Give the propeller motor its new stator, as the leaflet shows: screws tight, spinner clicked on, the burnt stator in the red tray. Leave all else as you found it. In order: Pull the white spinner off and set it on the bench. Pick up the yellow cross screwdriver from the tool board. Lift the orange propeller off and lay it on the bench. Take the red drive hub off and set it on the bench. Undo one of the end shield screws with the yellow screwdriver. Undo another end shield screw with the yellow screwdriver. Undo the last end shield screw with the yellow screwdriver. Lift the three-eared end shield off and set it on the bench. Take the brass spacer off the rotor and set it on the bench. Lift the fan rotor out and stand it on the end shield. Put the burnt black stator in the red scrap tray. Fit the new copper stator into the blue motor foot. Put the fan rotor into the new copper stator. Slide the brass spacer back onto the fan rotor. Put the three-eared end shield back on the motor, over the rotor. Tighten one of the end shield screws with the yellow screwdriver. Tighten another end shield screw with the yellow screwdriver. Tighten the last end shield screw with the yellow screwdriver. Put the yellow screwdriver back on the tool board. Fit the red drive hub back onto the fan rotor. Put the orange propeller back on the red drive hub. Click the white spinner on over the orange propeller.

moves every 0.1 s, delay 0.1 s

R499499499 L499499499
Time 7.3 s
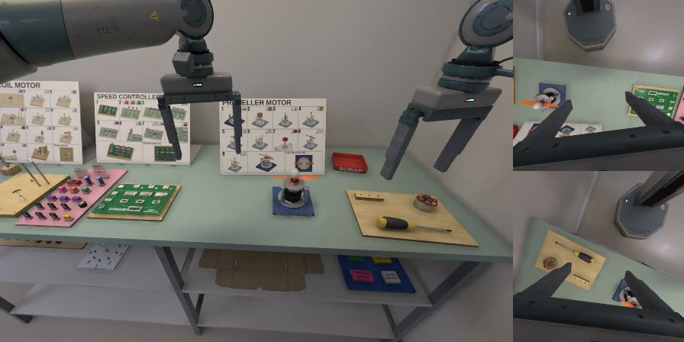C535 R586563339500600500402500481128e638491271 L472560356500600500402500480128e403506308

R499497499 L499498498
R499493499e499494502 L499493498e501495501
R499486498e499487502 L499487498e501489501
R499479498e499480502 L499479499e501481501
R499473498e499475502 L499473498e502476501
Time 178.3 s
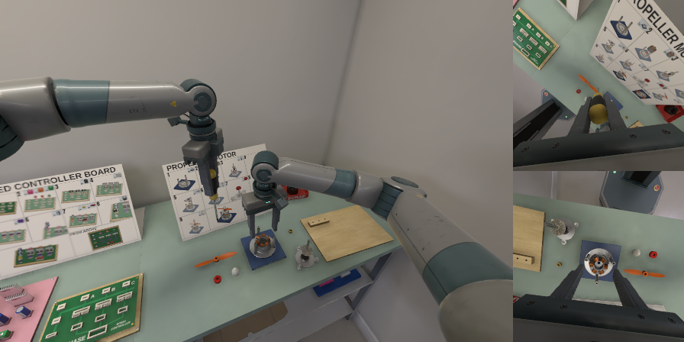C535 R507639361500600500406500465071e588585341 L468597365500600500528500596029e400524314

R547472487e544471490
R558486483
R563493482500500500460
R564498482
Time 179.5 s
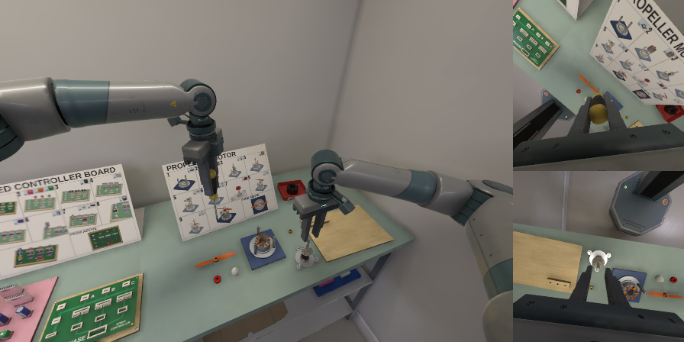C535 R543635352500600500407500464031e623576325 L468597365500600500528500596029e399524314

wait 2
R500518500
R500534500499500500500
R500538499
R499528499
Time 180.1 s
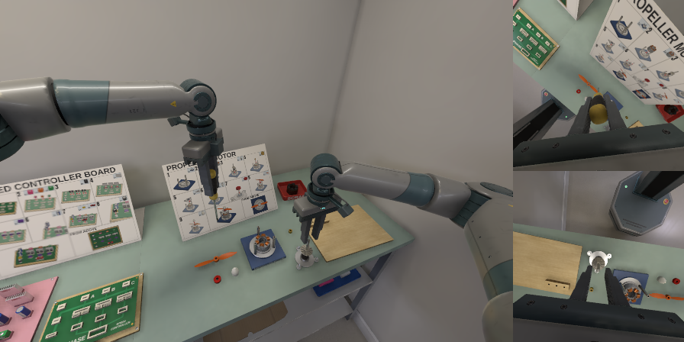C535 R543640352500600500406500465031e623578324 L468597365500600500528500596029e399524314

R499514499
hold
hold
R499500499501500500469
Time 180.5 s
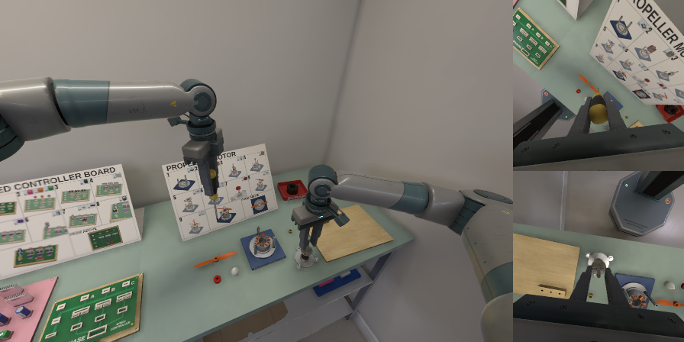C535 R543647352500600499407500464031e623582323 L468597365500600500528500596029e399524314

hold
R500499499
hold
R500498499
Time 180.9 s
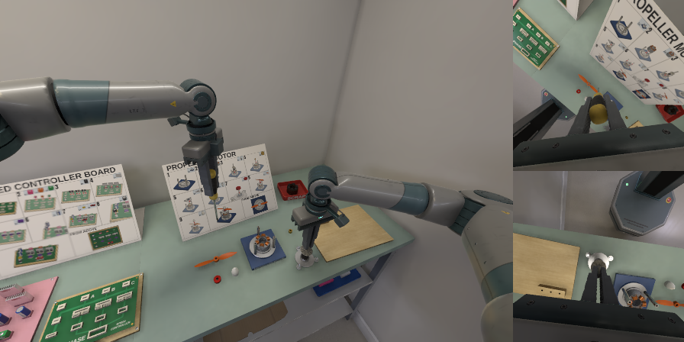C535 R543647352500600500407500464007e623582323 L468597365500600500528500596029e399524314

R499491499
R499481499
R499463499
R498449499e496476509
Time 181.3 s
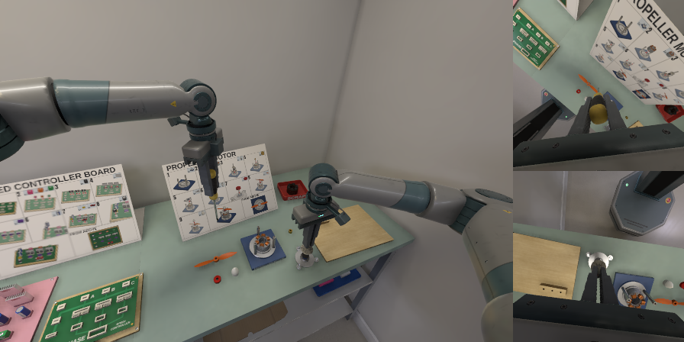C535 R543644352500600500406500465007e623581323 L468597365500600500528500596029e399524314

R490440501e489472515
R479440503e478473522
R461452508e462482530
R445468512e448481536
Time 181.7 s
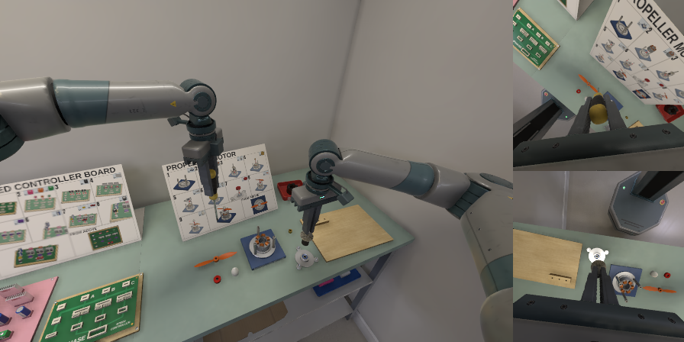C535 R540626353500600500406500465007e621573327 L467597365500600500528500596029e399524314

R434483515e440482537
R431492516e436486534
R436498514e441494527
R445501512e447498521
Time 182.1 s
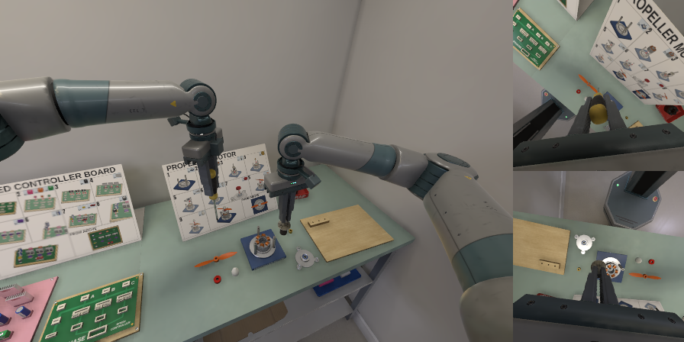C535 R520621358501600499407500464007e604567339 L468597365500600500528500596029e400524313

R460503508
R473505505
R485508502
R493511500
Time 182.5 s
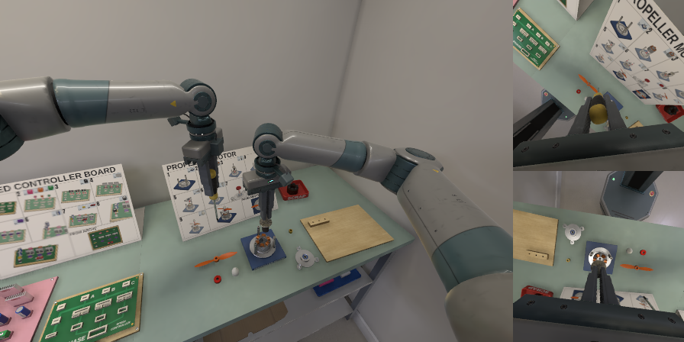C535 R508622361501600500407500464007e590567344 L468597365500600500528500596029e400524313

R497509500
hold
hold
hold
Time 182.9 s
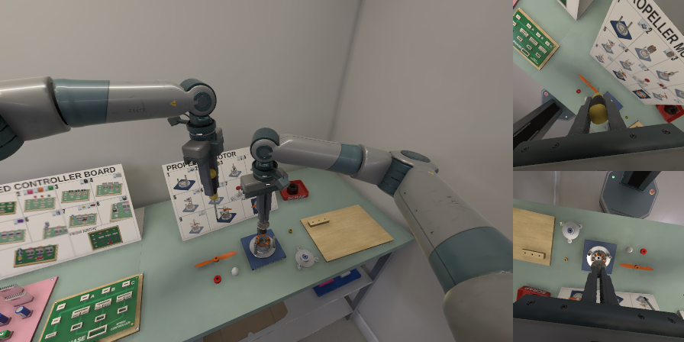C535 R506625362500600500406500465007e588568344 L468597365500600500528500596029e400524313

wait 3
R500510498
R500520498
R500525498
R500522499
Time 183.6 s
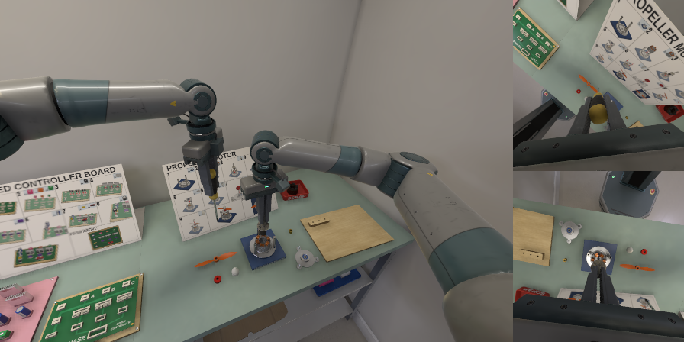C535 R506628362500600500407500464007e589570344 L468597365500600500528500596029e400524314

R499517499
R499513499
R499511499
R500510499
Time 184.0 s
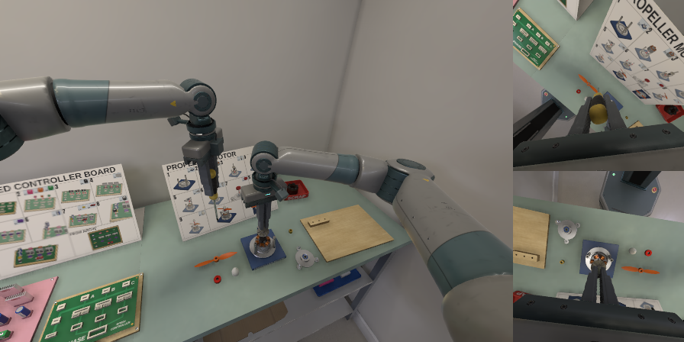C535 R506635362500600500407500465007e589574344 L468597365500600500528500596029e400524313

R500510498
R500510498
R500510499
R500509499
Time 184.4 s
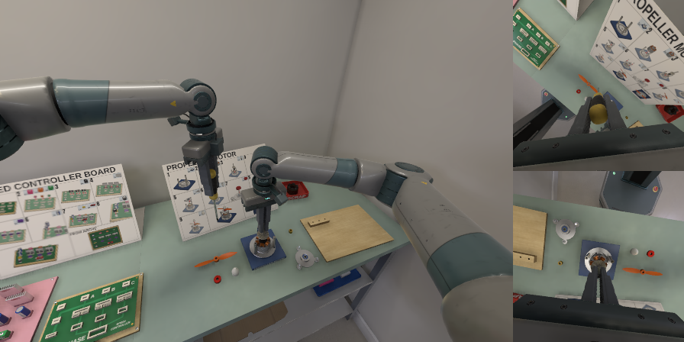C535 R506638362500600500407500464007e589576343 L468597365500600500528500596029e400524314

R499508499
R499508498
R499509498
R500509499
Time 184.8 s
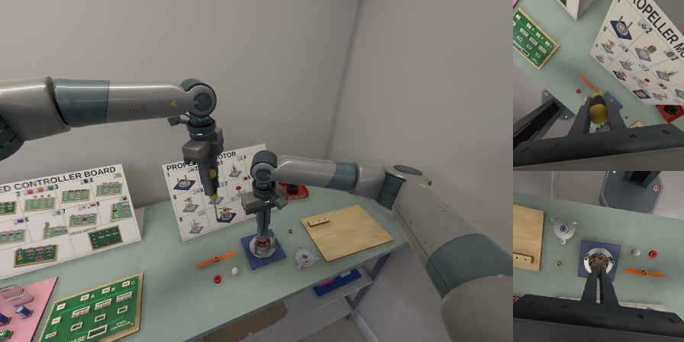C535 R506641362500600500407500464007e589578343 L468597365500600500528500596029e400524314

R500506499
hold
hold
hold
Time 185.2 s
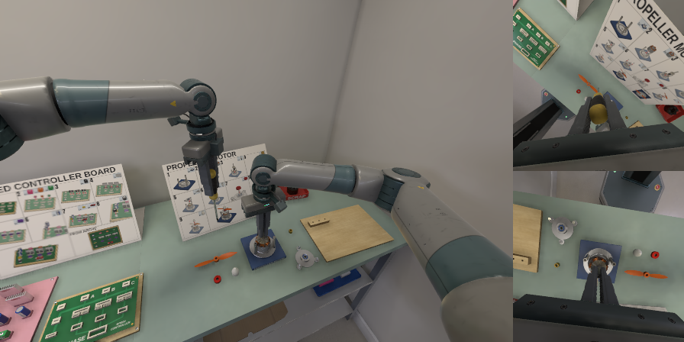C535 R506644362500600500407500464007e589579343 L468597365500600500528500596029e400524314

R500499499500500500523
hold
hold
hold
R500490499
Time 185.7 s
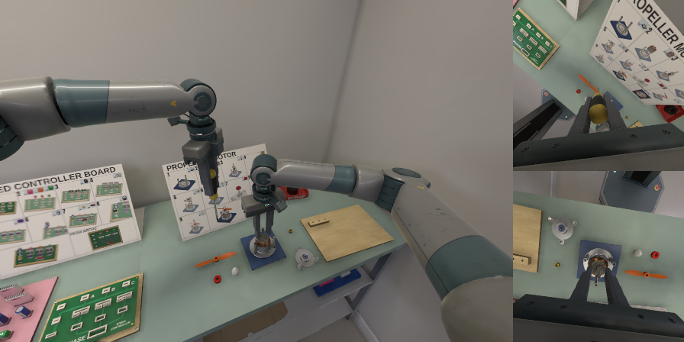C535 R506644362500600500407500464030e589579342 L468597365500600500528500596029e400524314

R500474499
R503461502
R511457506
R523465514e518478498
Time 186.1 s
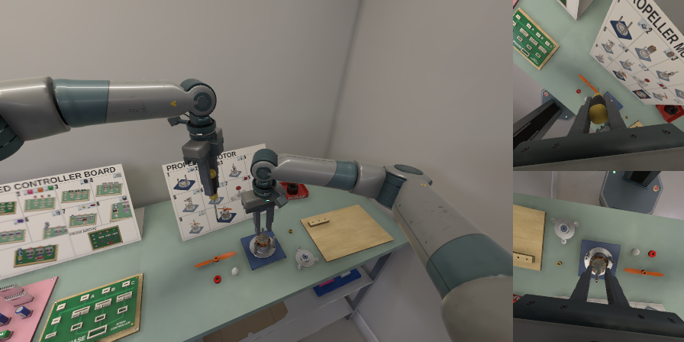C535 R507638362500600500407500464030e589576343 L468597365500600500528500596029e400524314

R537478523
R548491531
R554499534
R553509533
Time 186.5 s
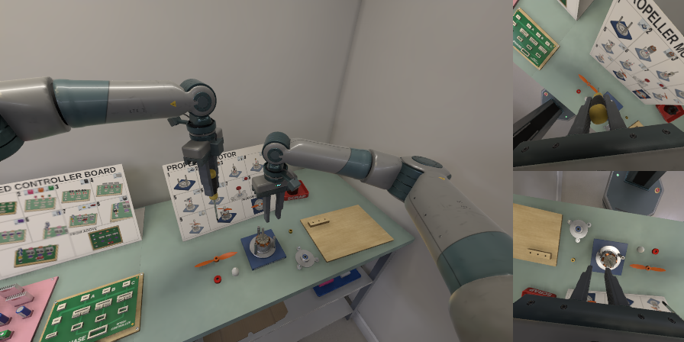C535 R516630368500600500407500464030e596571342 L468597365500600500528500596029e400524314

R549521531
R538536524500500500503
R524549515
R512555506e502524494
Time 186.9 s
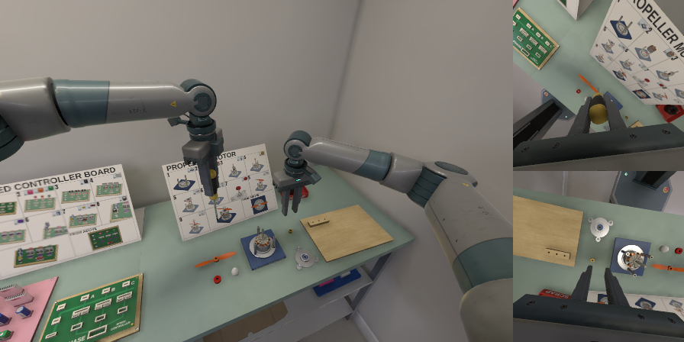C535 R532636379500600499407499464033e606573337 L468597365500600500528500596029e399524314

R504554501e498523496
R501542499
R499525499
R499511499
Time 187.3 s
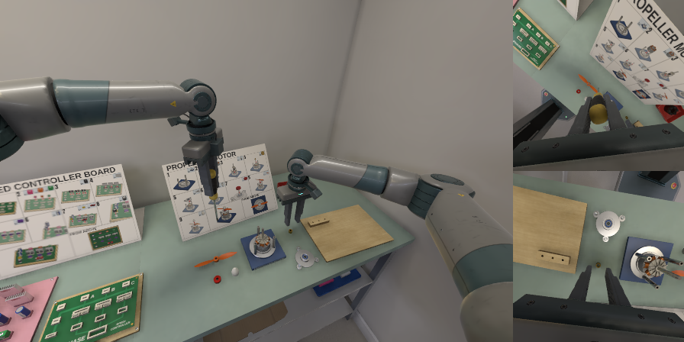C535 R535653380500600499407499464033e607580335 L468597365500600500528500596029e399524313

R500503499501500500500
hold
hold
hold
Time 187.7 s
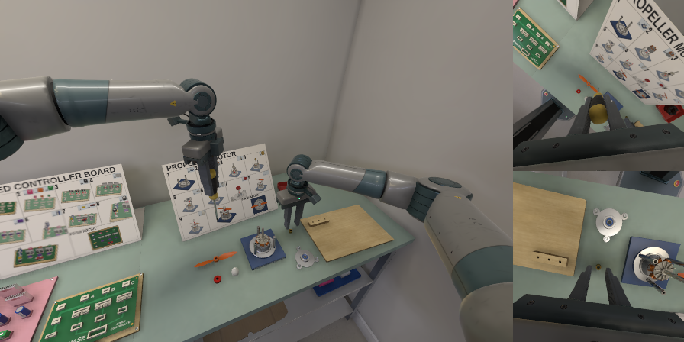C535 R535656381500600499407500464033e607581334 L468597365500600500528500596029e399524314

hold
R499512499
R498525499
R498529499
R499522499
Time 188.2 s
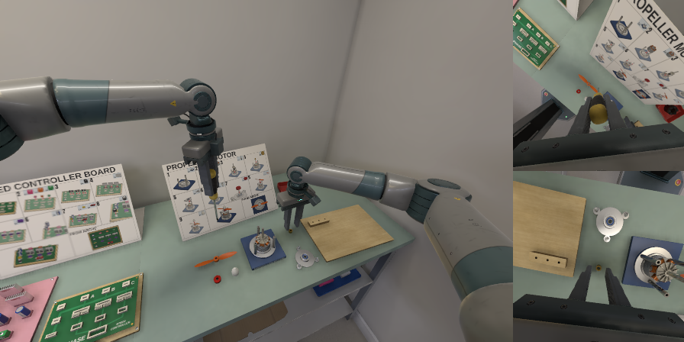C535 R535659381500600499407500464033e606583334 L468597365500600500528500596029e399524314

R499512499
hold
hold
R500500499501500500467
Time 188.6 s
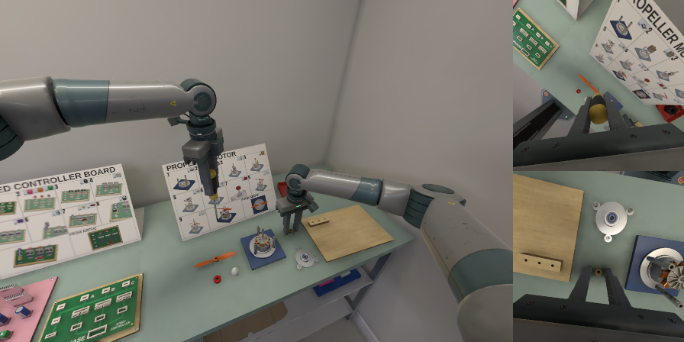C535 R535665381500600499407500464033e605586334 L468597365500600500528500596029e399524313

hold
hold
hold
R499496498
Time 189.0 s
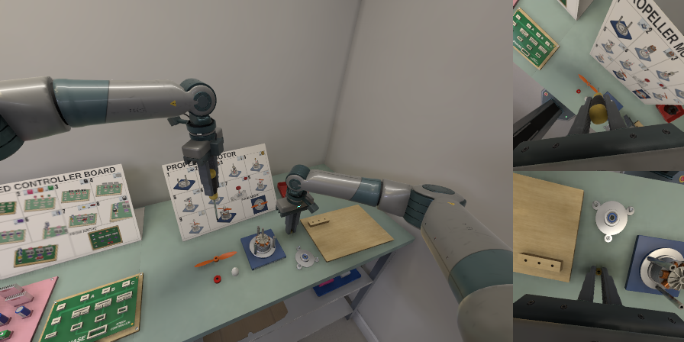C535 R535665381500600500407500464014e606586334 L468597365500600500528500596029e399524314

R499480498
R499461499
R499443499
R498434498e500468508
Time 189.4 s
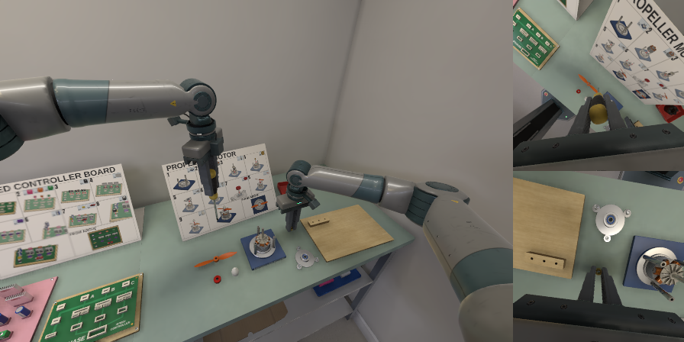C535 R535658381500600501407500464014e606584334 L468597365500600500528500596029e399524313

R493431494
R486433490499500499500
R472445480
R459459472
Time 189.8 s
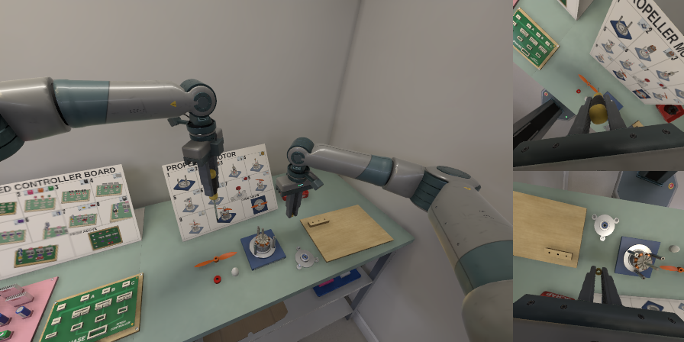C535 R533637379500600501406500465014e607574336 L468597365500600500528500596029e399524314

R449475465
R444486462
R449494464e464501514
R456499469
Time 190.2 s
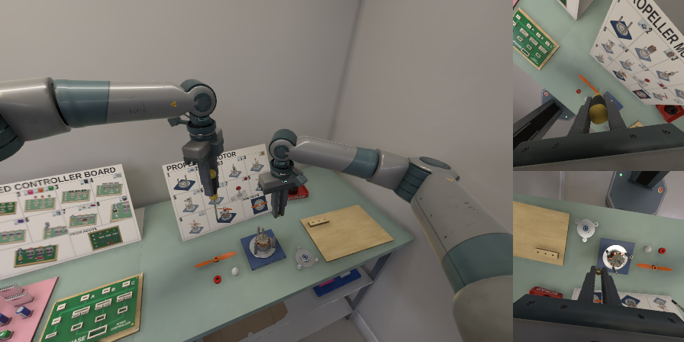C535 R517629369501600500407501464014e598571341 L468597365500600500528500596029e400524314

R469502477
R479504484
R488508490
R494510495
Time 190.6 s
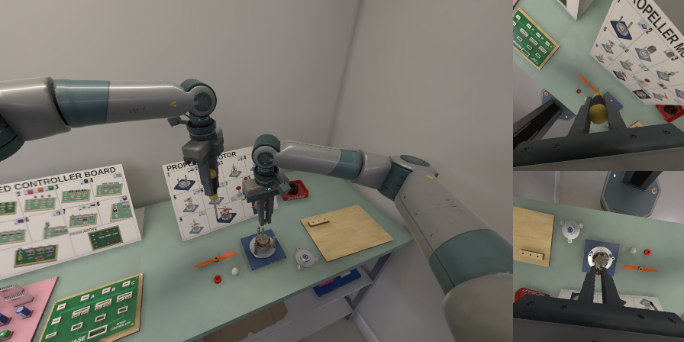C535 R507630362501600500407501464014e590571344 L468597365500600500528500596029e400524314

R497509497
hold
hold
hold
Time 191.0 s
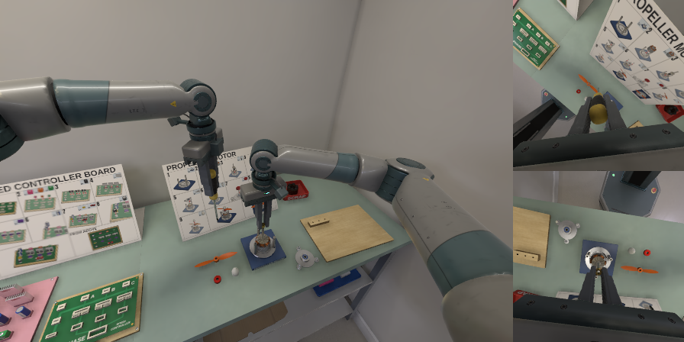C535 R506633362500600500407500464014e588573344 L468597365500600500528500596029e400524314

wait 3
R501502500
R501505500
R501509500
R501511499
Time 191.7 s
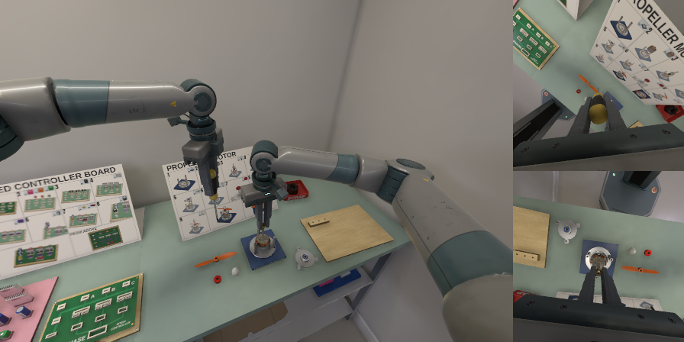C535 R506634362500600500407500464014e589574344 L468597365500600500528500596029e400524314

hold
hold
hold
hold
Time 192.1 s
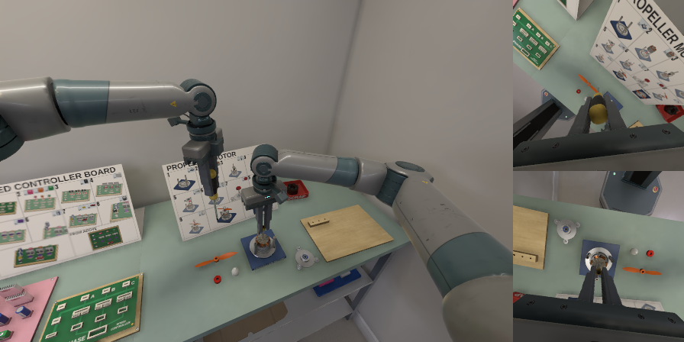C535 R507637362500600500407500464014e589575343 L468597365500600500528500596029e400524314

R499518499
R499534499
R499537499
R500527499501500501518
R500514499
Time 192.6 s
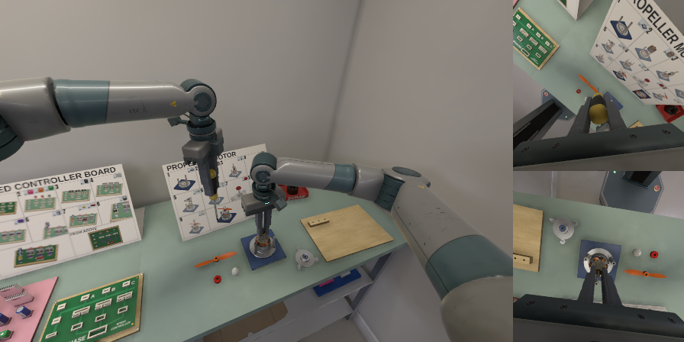C535 R506644362501600499407500464014e588580343 L468597365500600500528500596029e400524314

hold
hold
R500496499
R500480499
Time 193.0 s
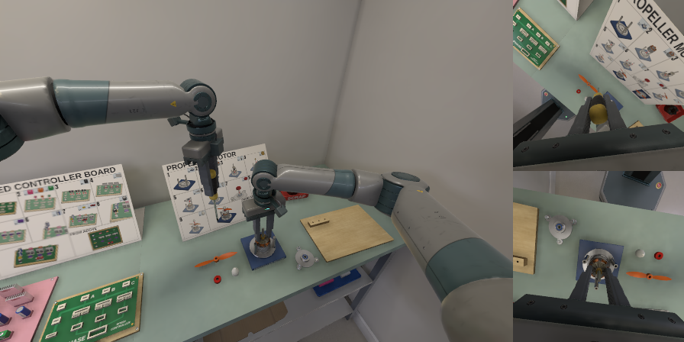C535 R506648362500600500407500464032e589582342 L468597365500600500528500596029e399524314

R500461499e498477506
R504449498
R512447495
R531461490
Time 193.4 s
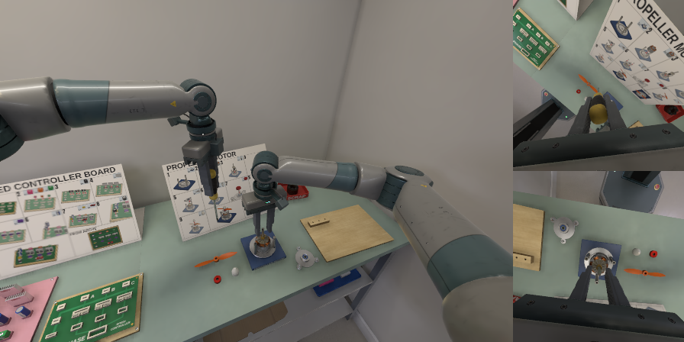C535 R507639362499600501407500464032e590576343 L468597365500600500528500596029e400524313

R550477486
R564492482
R570500481
R569510481
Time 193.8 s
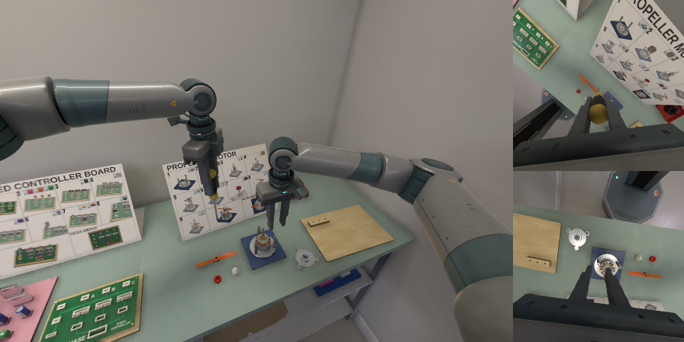C535 R520630358499600501407500464032e602571339 L468597365500600500528500596029e400524314

R564521482499500499520
R547539486
R529554490e522520479
R514560495
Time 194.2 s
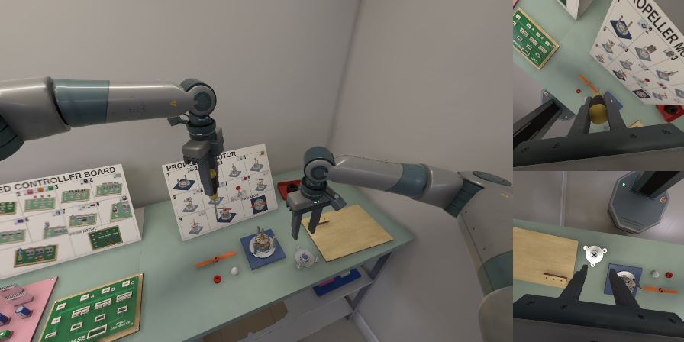C535 R540635353499600500407499464052e621573327 L468597365500600500528500596029e399524314

R505556497
R502539498
hold
hold
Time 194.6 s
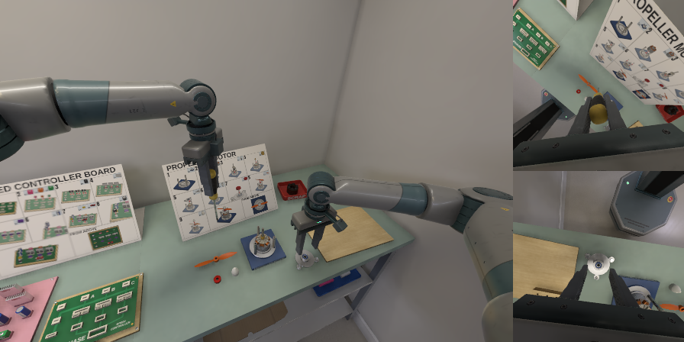C535 R544654352500600499407500464052e623581323 L468597365500600500528500596029e399524314

hold
hold
R499499499
hold
hold
